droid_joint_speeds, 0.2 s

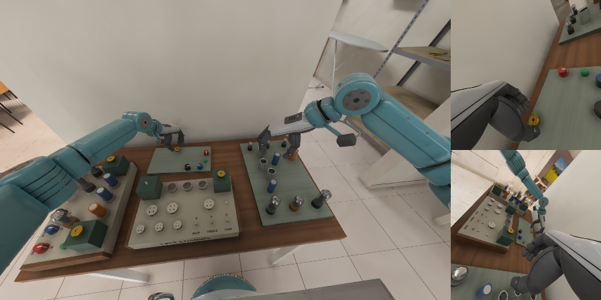R joints 60 55 -41 119 86 -78 -9, 436 -190 214, 0 1 -100, 45 89 1, 46, tips 15 17 124, 21 77 125, 4 77 125. L joints 74 23 -73 52 76 -47 -12, 668 162 54, 0 0 -100, -82 57 0, 40, tips 15 -19 124, 22 -74 126, 4 -74 126. Torso joints 315. Base. Head -6 47. Camera 145 -9 551, 68 -7 -73, -11 -99 0

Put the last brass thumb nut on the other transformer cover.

[0.00, 0.00, 0.00, 0.00, 0.00, 0.00, 0.00, 0.52, 0.000, 0.000, 0.000, 0.000, 0.000, 0.000, 0.000, 0.000, 0.000, 0.00, -0.01, 0.01, -0.05, 0.02, 0.00, -0.05, 0.58, 0.000, 0.000, 0.000, 0.000, 0.000, 0.000, 0.000, 0.000, 0.000, 0.000, 0.000, 0.000, 0.00, 0.00, 0.00]
